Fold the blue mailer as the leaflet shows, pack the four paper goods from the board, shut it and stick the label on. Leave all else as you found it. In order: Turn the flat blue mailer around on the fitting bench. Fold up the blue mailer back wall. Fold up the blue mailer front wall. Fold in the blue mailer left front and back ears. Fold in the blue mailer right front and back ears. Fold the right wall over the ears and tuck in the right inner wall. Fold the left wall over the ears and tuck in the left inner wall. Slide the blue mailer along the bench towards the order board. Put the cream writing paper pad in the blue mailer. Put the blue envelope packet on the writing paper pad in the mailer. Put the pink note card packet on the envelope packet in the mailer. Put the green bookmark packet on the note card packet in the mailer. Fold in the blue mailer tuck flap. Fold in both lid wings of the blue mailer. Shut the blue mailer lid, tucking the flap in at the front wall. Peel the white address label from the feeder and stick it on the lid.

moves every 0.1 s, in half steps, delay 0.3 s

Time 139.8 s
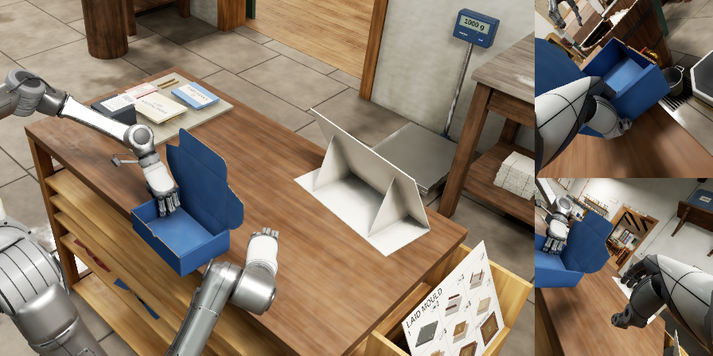C539 R511754479509585552513447584064t512511634i525591636m506591636r488591631e452777390 L436796566506600505437500578003t517459633i526439635m506439634r489440631e342711586

Lt499467483
Lt498467483
Lt498467483
R498500500 Lt498467483
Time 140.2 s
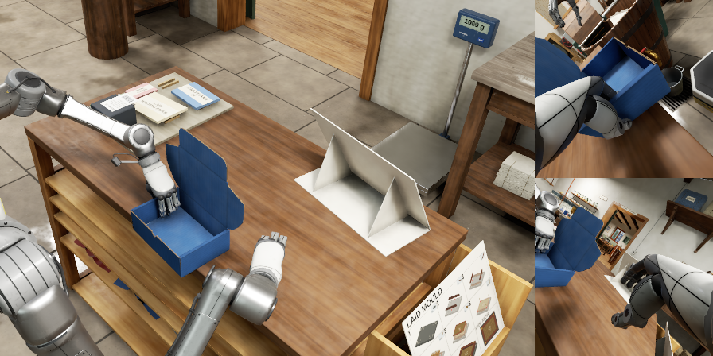C539 R513753477511583554517445582064t512511634i525591636m506591636r488591631e450778389 L436796566506600505437500578003t517458633i526439635m506439634r488440630e342711586

R498500502 Lt498467483m500508496
Lt498467483
Lt498467483
Lt498467483
Lt497467483
Lt497467483 B502502500
Lt497467483 B510507500
R497498503 Lt497467483 B520515501
Lt497467483 B530524501
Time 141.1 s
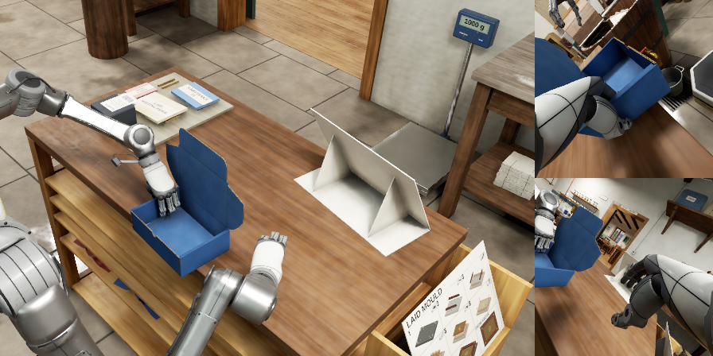C539 R513753477512583554517445582064t512511634i525591636m506591636r488591631e450778389 L436796566506600505437500578003t517458633i526439635m506439634r488440630e342711586

Lt497467483 B539531501
Lt497467483 B546535501
Lt496467483 B550539502
Lt496468483 B552540502
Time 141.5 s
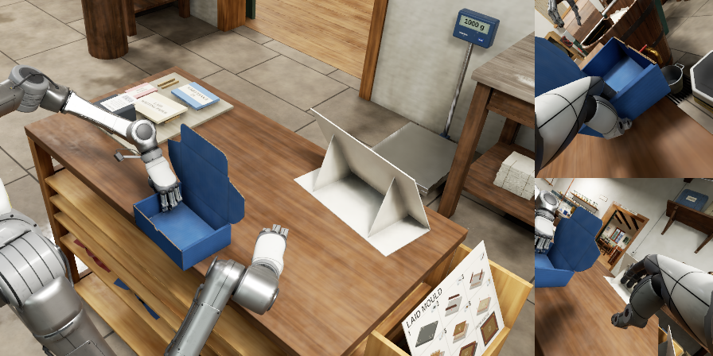C539 R514753486511583554517445581064t512511634i525591636m506591636r488591631e451778399 L437796575506600505437499578003t517458633i526439635m506439634r488440630e343711595

Lt496468483 B551540502
Lt496468483 B548538502
Lt496468483i496520491 B543534501
Lt495468484 B536527501
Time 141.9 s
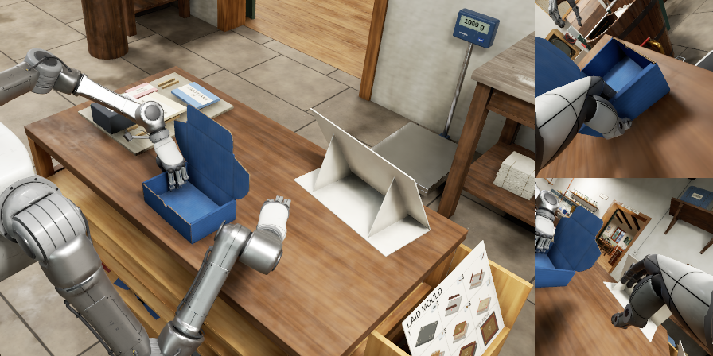C539 R517753513511583554517445582064t512511634i525591636m506591636r488591631e453778424 L439796601506600505437500577003t517458632i526438635m506439634r488440630e345711620

Lt495468483 B527520501
Lt495468483 B516512501
Lt495468484r501505498
Lt495468484
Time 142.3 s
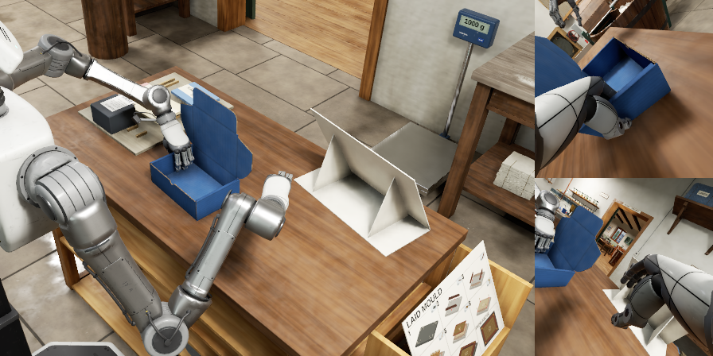C539 R518753537511584554516445582064t512511634i525591636m506591636r488591631e456778447 L440796625506600504436500577003t517458632i527438635m506439634r488439630e346711643

Lt495468483
Lt495468483r500504498
Lt495468483
Lt495468483
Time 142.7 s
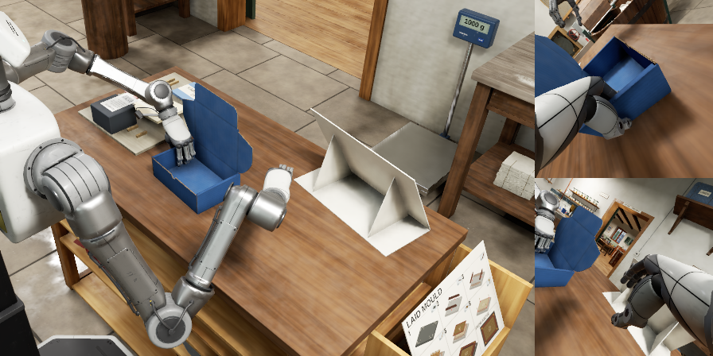C539 R519753541511584554516445582064t512511634i525591636m506591636r488591631e456778452 L441796630506600505436500577003t517458632i527438635m506439634r489439630e346711648

Lt495468483
Lt494468484
Lt494468483
Lt494468483
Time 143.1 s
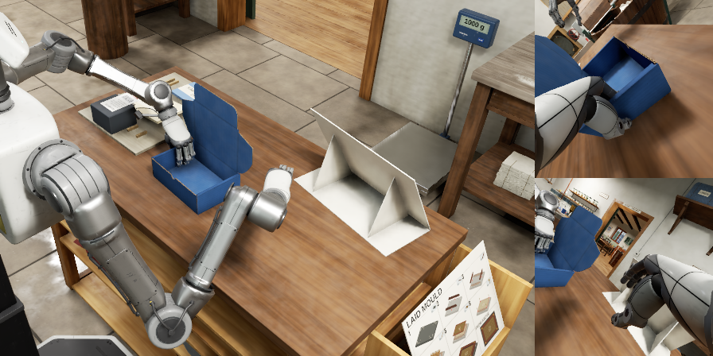C539 R519753541511583554516445582064t512511634i525591636m506591636r488591631e456778452 L441796630506600505436500577003t517458632i527438635m506439634r489439630e347711648

L498498500500500500500t494468483
Lt494468484
Lt494468484
Lt494468483
Lt494468483
Lt496476489i496515494m500507497r500503499
L498500498t498491497i498505498m500502499r500501500
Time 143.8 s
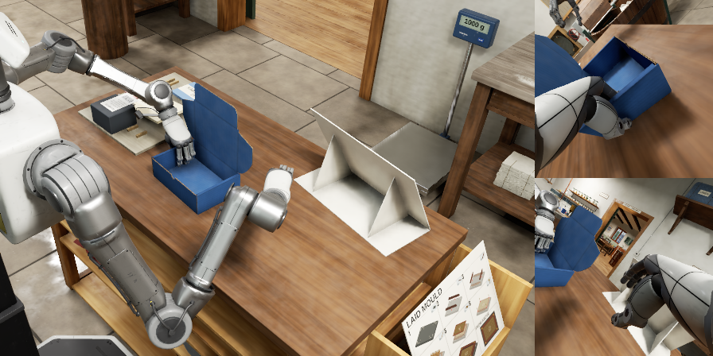C539 R519753542511584554516445582064t512511634i525591636m506591636r488591631e456778452 L441796630506600505436500577003t517458632i527438635m506439634r489439630e346711648

Lt500501500i501500500m500499500r500499500
Li501499500
Lm500499500r500499500
Lt500500499i500499500m500499500r500499500
Lt500502500i500497500m500497500r500497500
Lt499507500i500492499m500493500r500493500
Lt498512501i500487499m500490500r500489501
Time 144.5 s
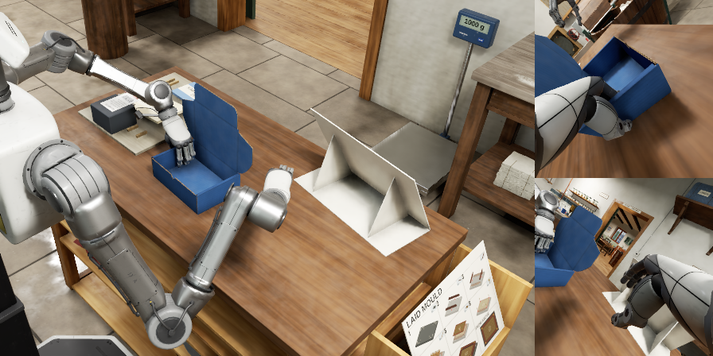C539 R519753541511583554516445582064t512511634i525591636m506591636r488591631e456778452 L441796630506600505436500577008t517460633i527437635m507437635r489438630e346711648

Li498487500r500491501
Lt499506501i498495501
Li498500501m500498501
Lr500499500
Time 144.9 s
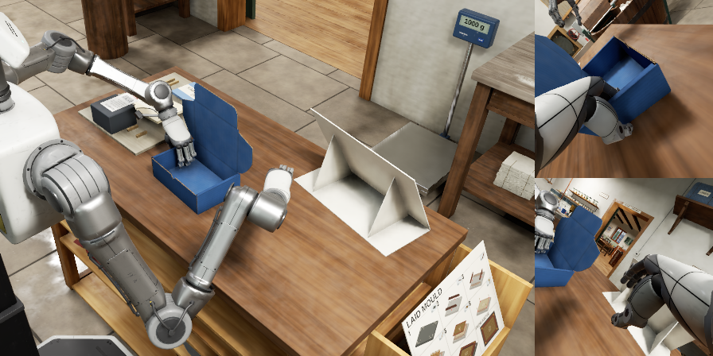C539 R519753541511584554516445582064t512511634i525591636m506591636r488591631e456778452 L441796630506600505436500577026t515470633i527426634m507428635r489428631e346711648

Li499502500
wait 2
L498494498t500502500i500499500m500498499r500497500
L498474498t499506500i500494500m500494499r500494500
L498444500t499509500i500491500m500491500r500491500
L498410498t498510500i500489500m500490500r500490500
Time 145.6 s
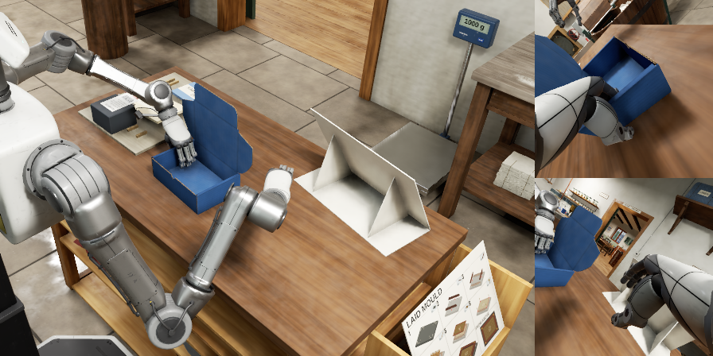C539 R519753541511583554516445582064t512511634i525591636m506591636r488591631e456778452 L441796630506600505436500577033t515473634i524425635m507425636r489425631e346711648

L496386499t498510500i500490500m500490500r500490500
L485384505500496500500t499507500
L469394515500492500500
L439422530498486500500
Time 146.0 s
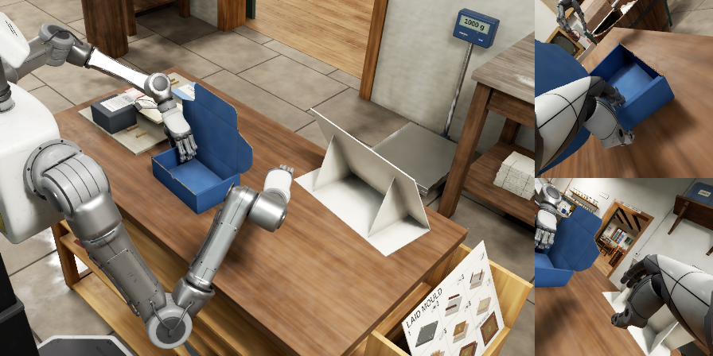C539 R519753542511584554516445582064t512511634i525591636m506591636r488591631e456778452 L441786630506600505436500577050t513482634i524416635m507416635r489415631e345704649

L411444544498480500500
L393460552498476500500
L387462554498476500500
L387464554498476502500
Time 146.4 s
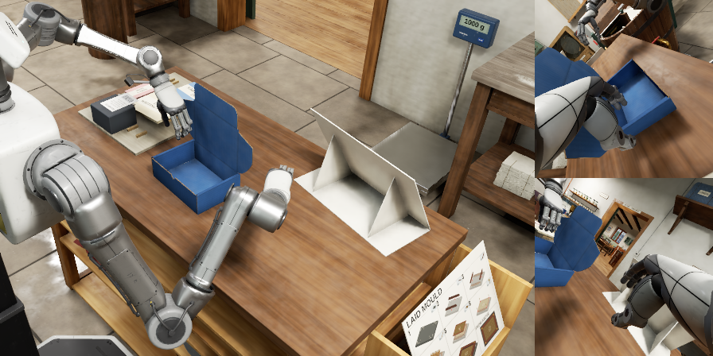C539 R519753541511583554516445582064t512511634i525591636m506591636r488591631e456778452 L435765633506600506432500573063t512489634i524409635m507409635r489409631e335689651

L389464553500474502500
L389464553500474502500
L392464550498476500500
L411472542498480500500
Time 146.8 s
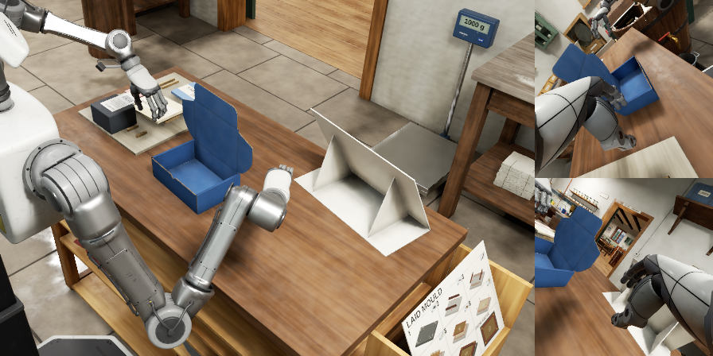C539 R519753542511583554516445582064t512511634i525591636m506591636r488591631e456778452 L412757644505600506420500560064t512489634i524409635m507409635r489409631e311682650

L435480531500486502500
L467490516500492502500
L491494504
hold
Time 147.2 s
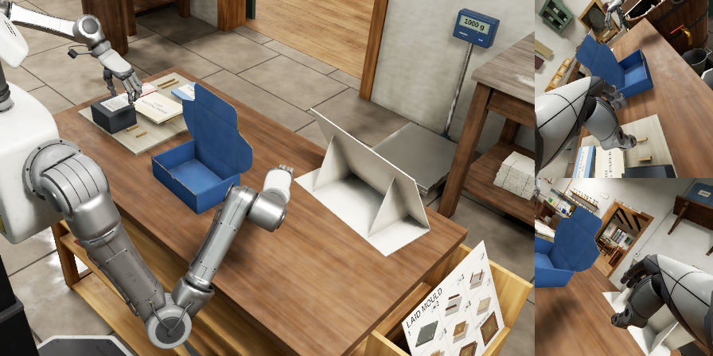C539 R518753541511583554516445582064t512511634i525591636m506591636r488591631e456778452 L391750655504600507411501546064t512489634i524409635m507409635r489409631e290676642

hold
hold
hold
L497498497
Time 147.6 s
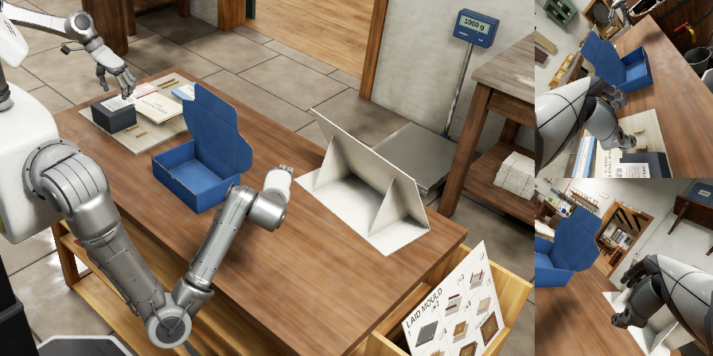C539 R519753542511584554516445582064t512511634i525591636m506591636r488591631e456778452 L387748657503600507410500543064t512489634i524409635m507409635r489409631e286675641

L497496497
L497496497
hold
hold
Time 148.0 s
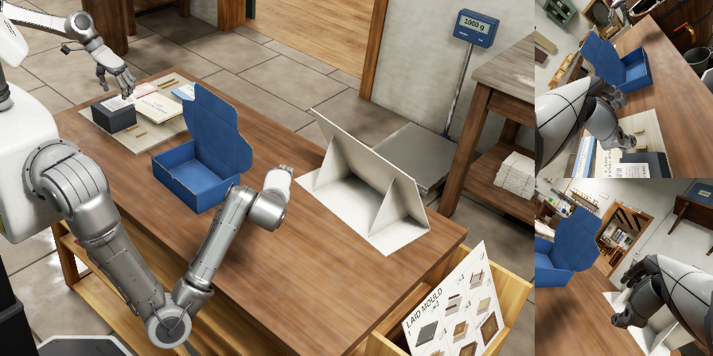C539 R519753542511584554516445582064t512511634i525591636m506591636r488591631e456778452 L387748657503600507410500543064t512489634i524409635m507409635r489409631e286675641

hold
L503496495500500498500
L519490492500500492500
L542482485498500482500
L565470478498498472500
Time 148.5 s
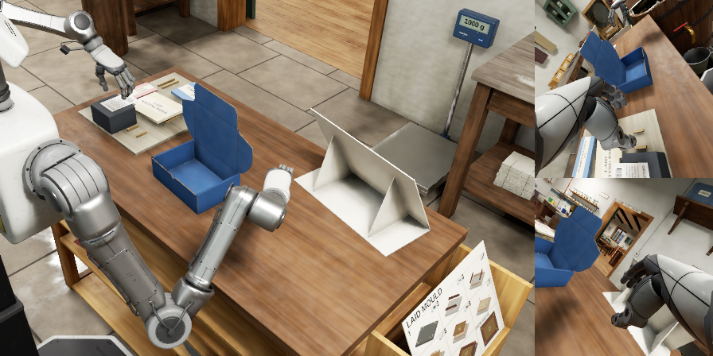C539 R519753542511584554516445582064t512511634i525591636m506591636r488591631e456778452 L387748657503600507410500543064t512489634i524409635m507409635r489409631e286674640

L584458473496496462500
L596444471494490454500
L601434476493484448500e515538511
L597426485492476446500e510546510
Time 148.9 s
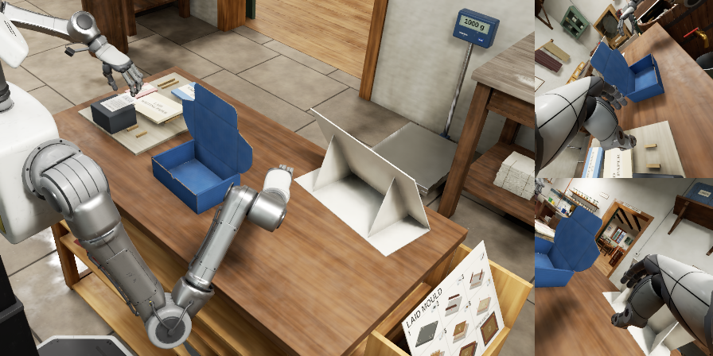C539 R519753542511584554516445582064t512511634i525591636m506591636r488591631e456778452 L397744654518598505410514542064t512489634i524409635m507409635r489409631e287676641

L586426499489466449500e506556509
L569436514486458456500e506568507
Re502498502 L546454531484450467500e503578503
L521474551483444479500e498582498
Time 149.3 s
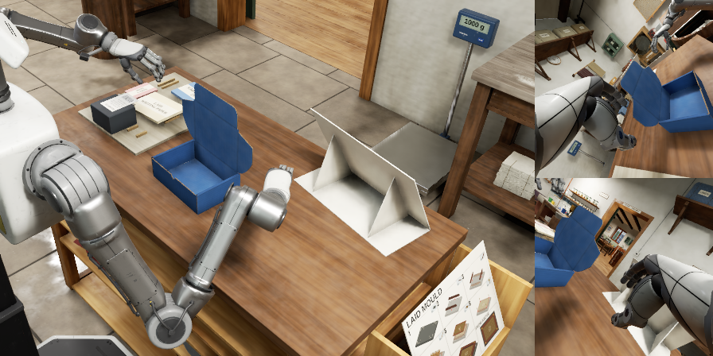C539 R519753542511584554516445582064t512511634i525591636m506591636r488591631e456778452 L419729650549587504416546529064t512489634i524409635m507409635r489409631e290683643

L496490575484438491500e499584496
L469494603488434501500e498586492
L443498623490432508500e498578490
L417506625487432517500e499574488
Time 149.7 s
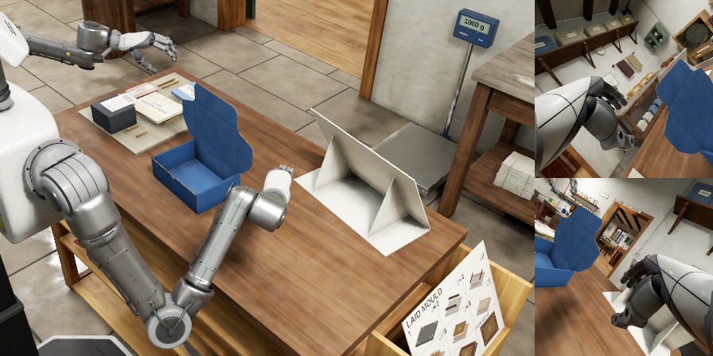C539 R519753542511584554516445582064t512511634i525591636m506591636r488591631e456778452 L428721658562577514423563493064t512489634i524409635m507409635r489409631e290695644

L395522609481438525500e497574484
L379536584475446528500e496568482
L376546558472456531500e494562481
L377550535470464531500e496556480
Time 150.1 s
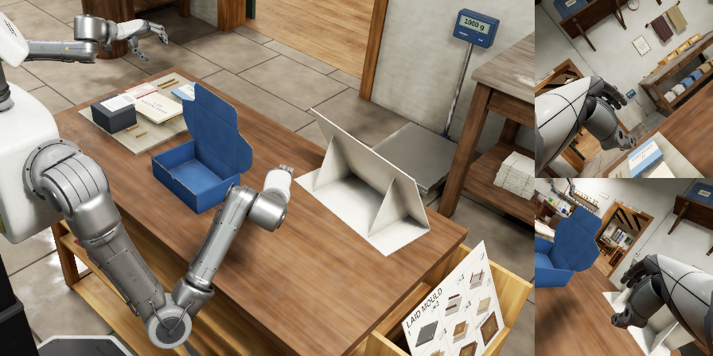C539 R519753542511584554516445582064t512511634i525591636m506591636r488591631e456778452 L415722683545584531431554452064t512489634i524409635m507409635r489409631e289709642

L385548515470474529500e494548481
L396542502471480527500e494540483
L412536493475486524500e497530486
L430528489480490519500e497522488
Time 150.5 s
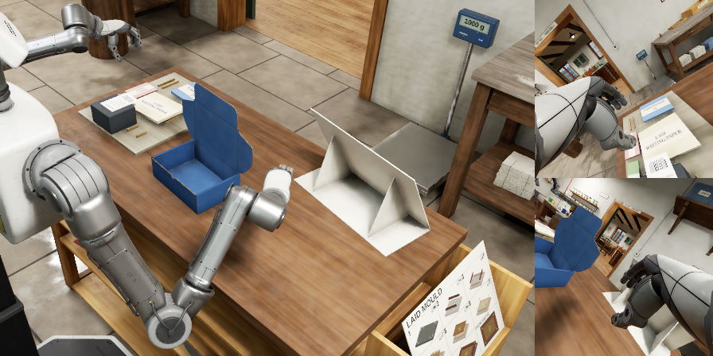C539 R519753542511583554516445582064t512511634i525591636m506591636r488591631e456778452 L389732694519596521440528425064t512489634i524409635m507409635r489409631e286722638

L450518488485494514500e498514492
L472508492492498508500e502508498
hold
hold
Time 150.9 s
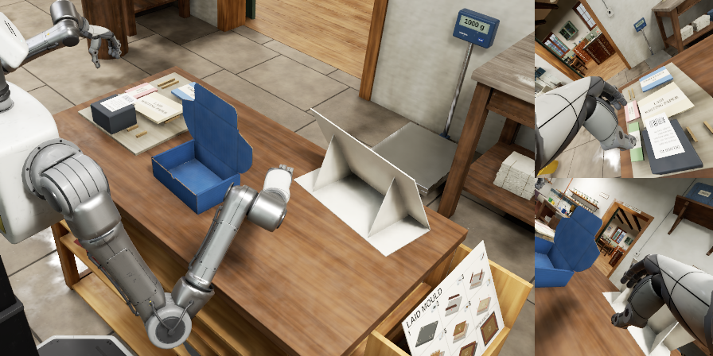C539 R519753542511584554516445582064t512511634i525591636m506591636r488591631e456778452 L372739693505600506445507417064t512489634i524409635m507409635r489409631e284729634

L500498498
hold
Li500499500
Lt499508500i501490498m500495500r500499500
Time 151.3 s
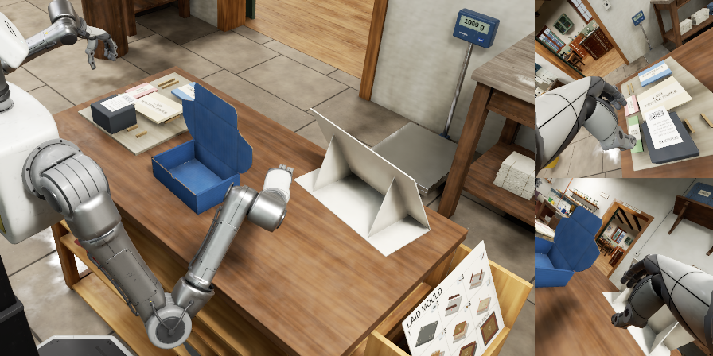C539 R519753542511584554516445582064t512511634i525591636m506591636r488591631e456778452 L370740692502600503445504417064t512489634i524409635m507409635r489409631e284730633

Lt496525498i501472492m500482497r500488498
Lt495538491i500462485m500465489r500472493
Lt496537483i500462480m500461483r500462486
Lt498524485i500477485m500469482r500467483
Lt499511490i500489491r500481488
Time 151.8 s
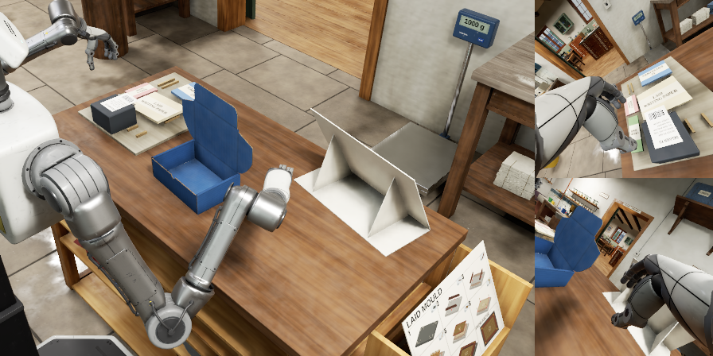C539 R519753542511584554516445582064t512511634i525591636m506591636r488591631e456778452 L370740692502600503445504417085t510500634i525396633m507402634r489405631e284730633

Lt500504495m500493494r500490492
Lr500494495
L503500497498500500500i500502503m499503503r500501502
L526512498498502498500t500497502i500505505m499505505
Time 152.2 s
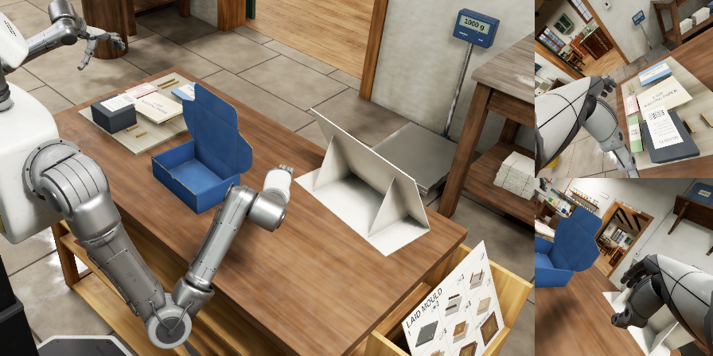C539 R519753542511584554516445582064t512511634i525591636m506591636r488591631e456778452 L370740692502600503445504417104t506538617i525359613m507359614r489363614e284730633

L556526502495506497500t500499500i500503503m500502502
L591544504492512493500t499494504i500503501m500501500
L616554505490516492500t500499500i500502501m500501501
L628560505490516490500t499497503i500502502m500502502
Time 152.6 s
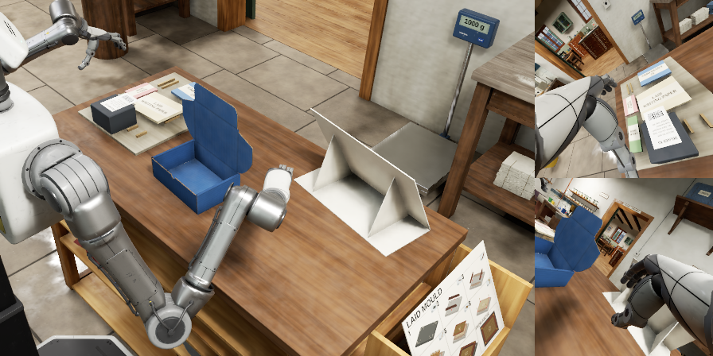C539 R518753542511584554516445582064t512511634i525591636m506591636r488591631e456778452 L372741692503600502444503417104t506538616i525360615m506360616r489361613e285731634

L625562507492514490500t500501499i500500501
L612572516494512491500
L596576526496508493500
L568568530
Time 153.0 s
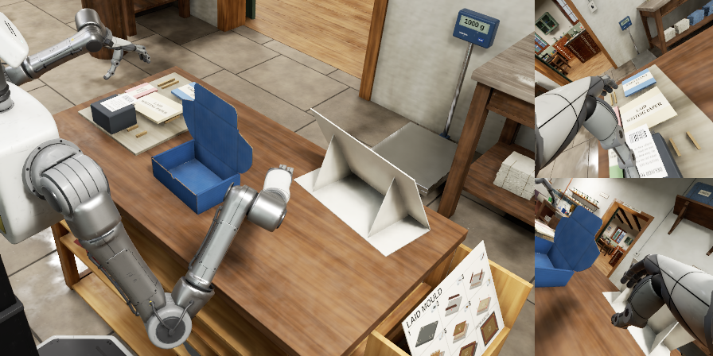C539 R519753542511584554516445582064t512511634i525591636m506591636r488591631e456778452 L394752694507600494437500423104t506534618i525363617m506362617r489362614e302737638

L543554527502502498500
L518530517
hold
hold
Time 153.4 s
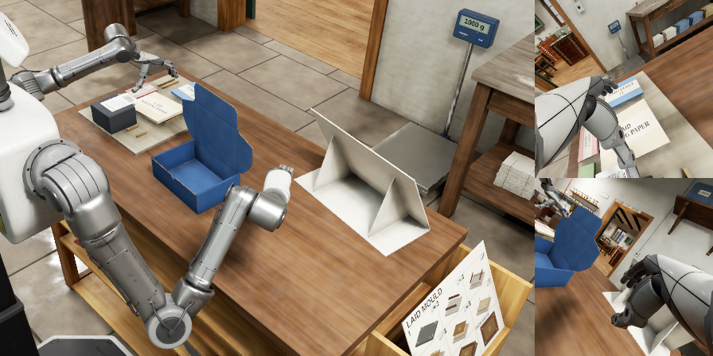C539 R519753542511584554516445582064t512511634i525591636m506591636r488591631e456778452 L414767698510599489432499427104t506535618i525363617m506363618r489362614e320742638

hold
hold
hold
L500498500
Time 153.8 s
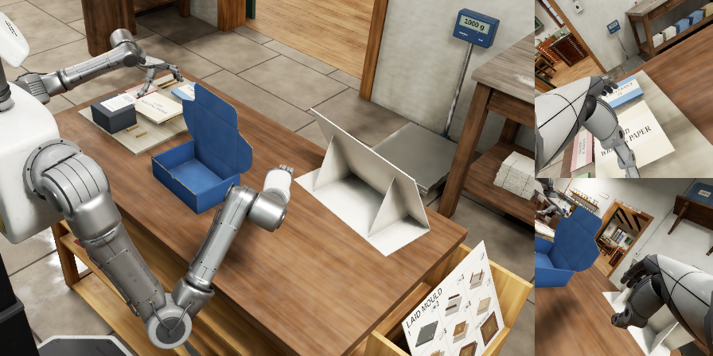C539 R519753541511584554516445582064t512511634i525591636m506591636r488591631e456778452 L416771700510599489431499427104t506535618i525363617m506363618r489362614e323742638

L500498500
hold
hold
L498502498
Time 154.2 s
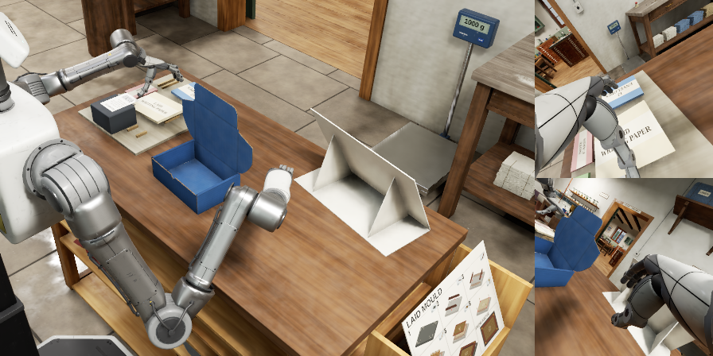C539 R519753542511584554516445582064t512511634i525591636m506591636r488591631e456778452 L417771701510599490431500427104t506535618i525363617m506363618r489362614e323743638

L498522498
L498548500
L500576500
L500590502502500500500
L495580503
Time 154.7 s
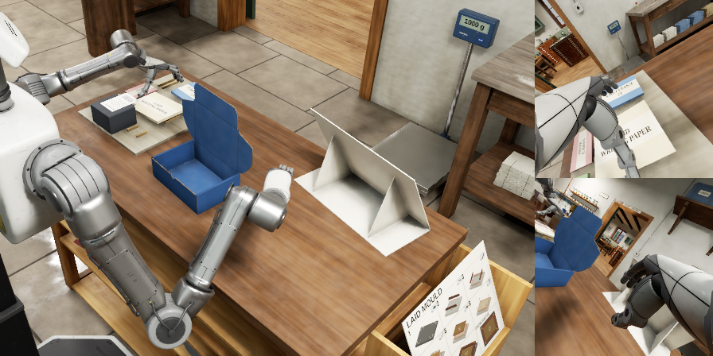C539 R519753541511584554516445582064t512511634i525591636m506591636r488591631e456778452 L417773701510599490431500427104t506535618i525363617m506363618r489362614e324743637

L487556507
L479530515
L472516521
L474506522
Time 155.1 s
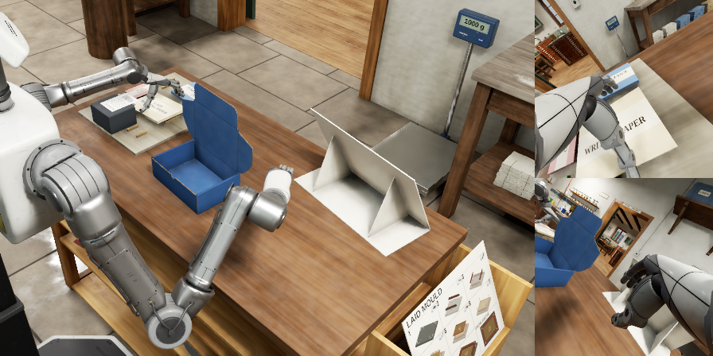C539 R519753542511584554516445582064t512511634i525591636m506591636r488591631e456778452 L417789702510599490431500427104t506535618i525363617m506363618r489362614e325749634

L481502515
L489498506
hold
hold
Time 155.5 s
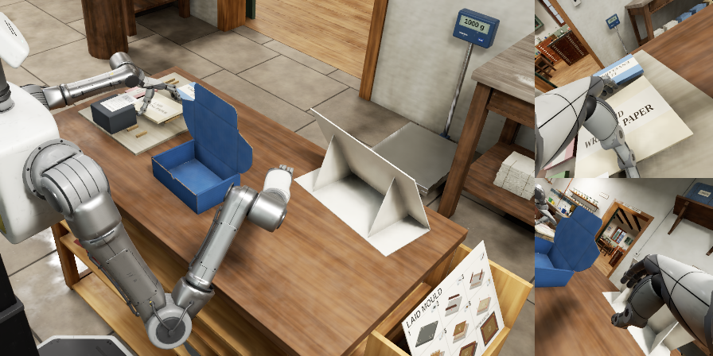C539 R519753542511584554516445582064t512511634i525591636m506591636r488591631e456778452 L412794706510599490431500427104t506535618i525363617m506363618r489362614e323749633

L500498498t500498501i500502501m500502501r500503502
Lt500496506i500505505m500505505r500506505
Lt501491507i500508507m500508507r500509507
Lt501493506i500510508m500510508r500510508
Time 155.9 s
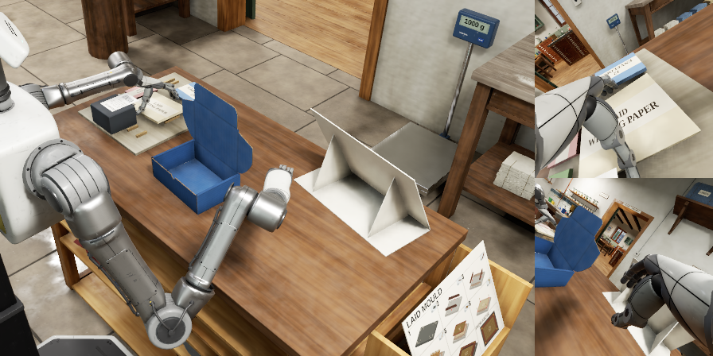C539 R519753542511584554516445582064t512511634i525591636m506591636r488591631e456778452 L411794707510599490431500427104t506535618i525363617m506363618r489362614e323749634

Lt500500499i500511508m500511508r500511508
Lt500500499i500504503m500500499r500504503
Lt500492504i500501500m500499498
Lt500489507i500500498
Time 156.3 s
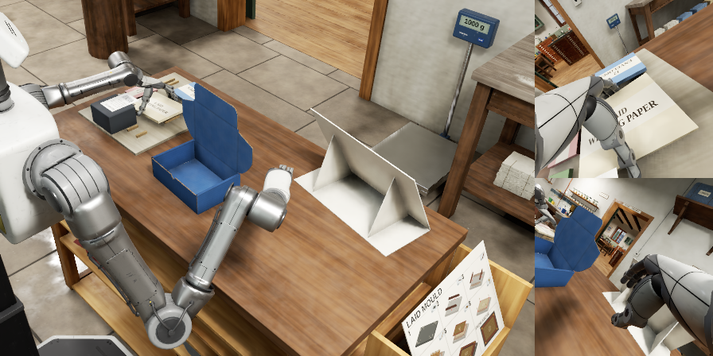C539 R519753541511583554516445582064t512511634i525591636m506591636r488591631e456778452 L411794707510599490431500427104t506530623i525372625m506372626r489372622e323749634

Lt500489506i500502500m500502501
Lt500491504m500503502r500501500
Lt500491504i500505503
Lt499491504m500503501
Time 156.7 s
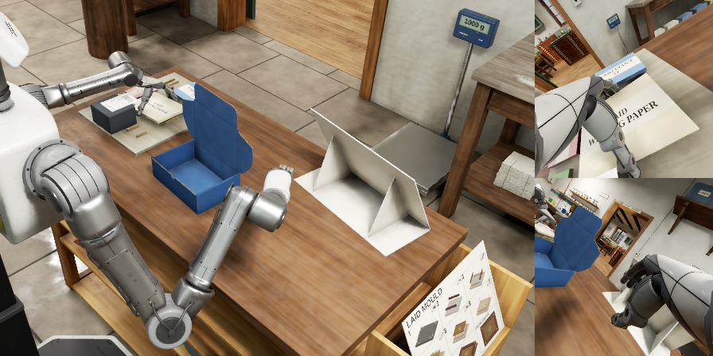C539 R519753541511583554516445582064t512511634i525591636m506591636r488591631e456778452 L411794707510599490431500427104t507528625i525372625m506372626r489373623e323749634

Lt499490505i499506503m500504501
Lt499488505
Lt499487505
Lt499486505i500507503m500504501
Lt499485506i500508503m500505501
Lt499484506r500502501
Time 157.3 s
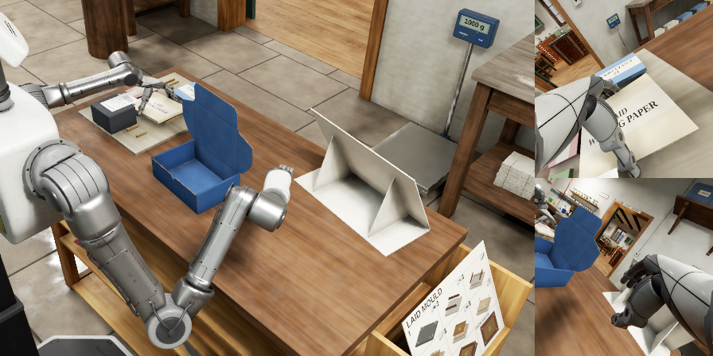C539 R519753541511583554516445582064t512511634i525591636m506591636r488591631e456778452 L411794707510599490431500427104t507527625i525373625m506373626r489373623e323749634

Lt499483507i500509504m500506502
Lt499482507
Lt498481507i499510504r500503501
Lt498480508m500506502
Lt498479508i499511504m500507502
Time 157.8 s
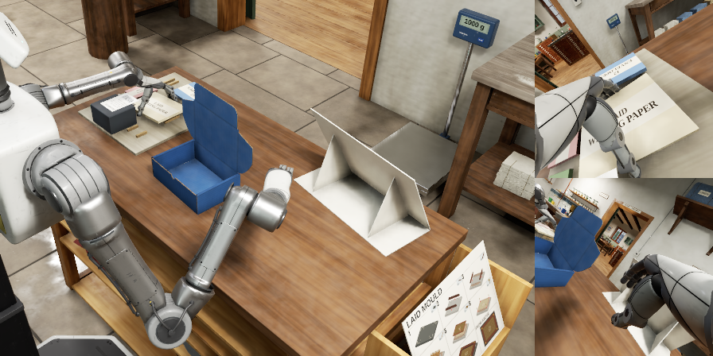C539 R519753542511584554516445582064t512511634i525591636m506591636r488591631e456778452 L411794707510599490431500427104t507527625i525373626m506373626r489373623e323749634

Lt498477508
Lt498476508i500511504
Lt499482507i500509503m500505501r500502501
Lt499495502i500503501m500502500r500501500
Lt500501499i499500500m500501500r500501500
Lm500499500r500499499
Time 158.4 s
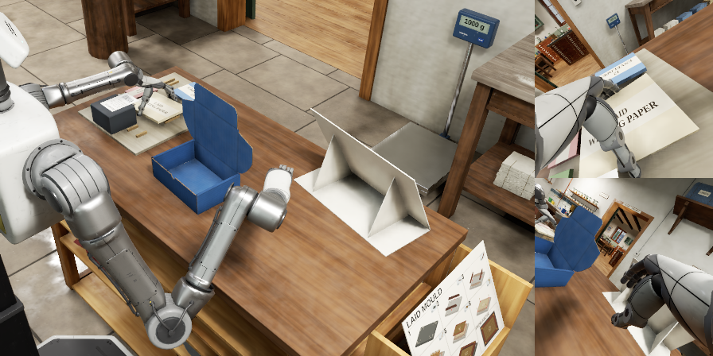C539 R519753541511584554516445582064t512511634i525591636m506591636r488591631e456778452 L411794707510599490431500427104t507526626i525373626m506373627r489373623e323749634

Lt500502498i500500499m500499499
Lt500503496i500500499r500499499
Li500498498m500498497r500497498
Lt499507494i500499499r500498498
Lt499508494
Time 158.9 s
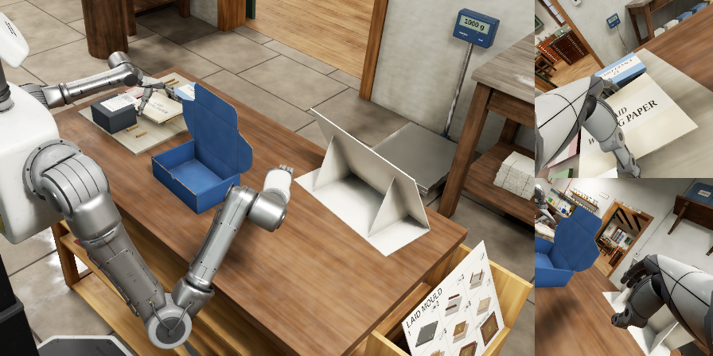C539 R519753541511583554516445582064t512511634i525591636m506591636r488591631e456778452 L411794707510599490431500427104t507525626i525370623m506370625r489371622e323749634

Lt500503495
hold
L498500498t500500498i500502500
Lt500501498i500502501
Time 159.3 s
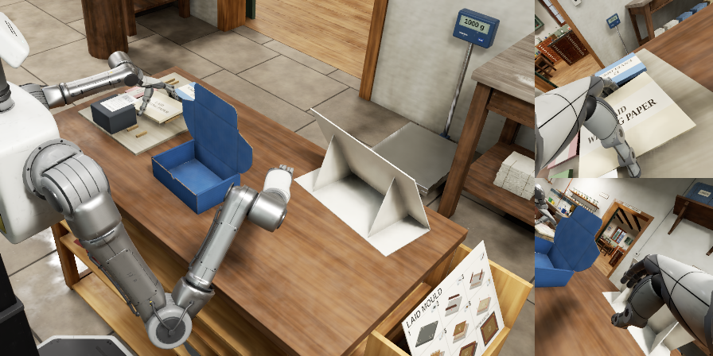C539 R519753542511584554516445582064t512511634i525591636m506591636r488591631e456778452 L411794707510599490431500427104t507528623i525368621m506368622r489368619e323749634

Lt500502497
Lt500503497
Lt500504496i500502501m500502501
L498498498t500505496
Lt500505496
L498496498t500505496
Lt500505496i500502501
Lt500503498i500499500m500501502r500502502
